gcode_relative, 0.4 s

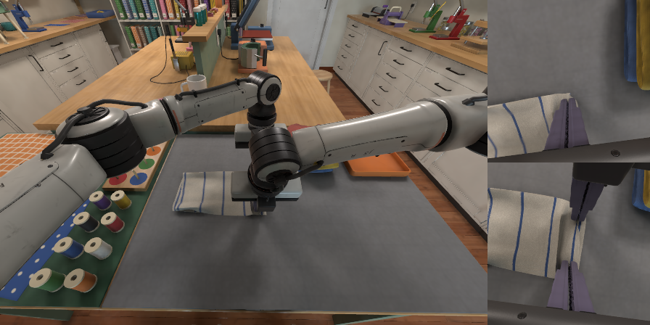R 400 -42 836, 26 0 -96, 0 -100 0, 4. L 504 -45 835, -12 -1 -99, 0 -100 1, 2. Base. Head 0 46. Camera 150 0 1258, 70 0 -72, 0 -100 0

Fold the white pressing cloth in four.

T1 G91 G1 X0.1 Y-3.4 Z3.1 A0.0 B0.2 C0.0 S6.0
T2 G91 G1 X0.0 Y-2.3 Z3.1 A0.3 B0.3 C-0.1 S0.0
